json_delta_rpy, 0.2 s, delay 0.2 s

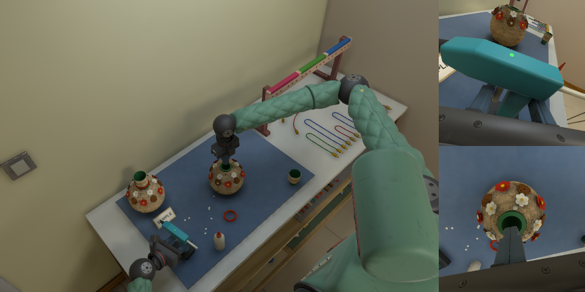R 728 -162 970, 0 0 -100, -6 -100 0, 0. L 613 165 882, 17 -92 -36, -97 -23 12, 49. Base. Camera 53 427 2083, 51 -42 -75, -67 -74 -4

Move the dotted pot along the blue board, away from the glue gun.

{"right": {"position": {"x": 0.6, "y": -0.2, "z": -8.2}, "grip": 0.04}, "left": {"grip": 0.44}}
